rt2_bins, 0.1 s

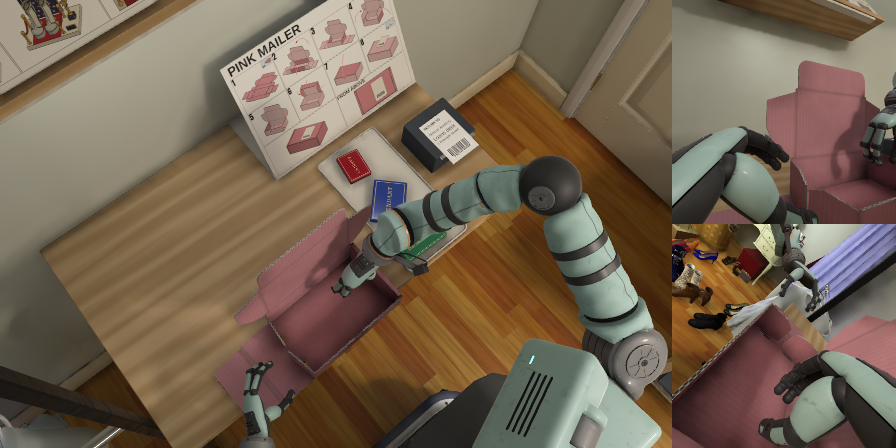R 481 -9 942, 5 0 -100, 12 99 0, 28, tips 13 19 104, 18 59 105, 3 60 105. L 428 226 954, 25 -83 -51, -92 -3 -40, 56, tips 13 -5 104, 18 -73 105, 3 -73 105. Base. Camera 217 257 2222, 28 -23 -93, -64 -77 0

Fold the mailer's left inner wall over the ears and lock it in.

0 128 129 113 128 130 128 167 128 128 128 128 128 128 128 128 128 121 139 127 147 121 124 144 128 125 128 128 132 128 128 132 128 128 128 128
